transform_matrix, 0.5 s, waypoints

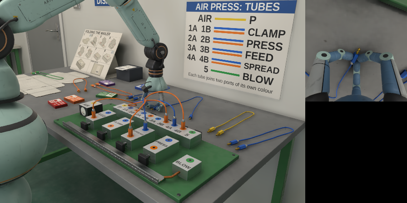R 514 -199 -13, 0 0 -100, 44 90 0, 12, tips 0 -17 131, 9 7 129, -11 8 131. Base. Camera -382 -778 406, 78 52 -34, 55 -83 0
matrix: -0.897 0.442 -0.002 0.514 0.442 0.897 -0.003 -0.199 0.000 -0.003 -1.000 -0.013; gripper: 0.012; thumb: 0.000 -0.017 0.131; index: 0.009 0.007 0.129; middle: -0.011 0.008 0.131
base: 0.000 0.000 0.000

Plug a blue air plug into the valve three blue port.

matrix: -0.893 0.450 -0.002 0.512 0.450 0.893 -0.002 -0.191 0.001 -0.003 -1.000 0.018; gripper: 0.000; thumb: 0.000 -0.011 0.129; index: 0.011 0.004 0.130; middle: -0.009 0.002 0.128
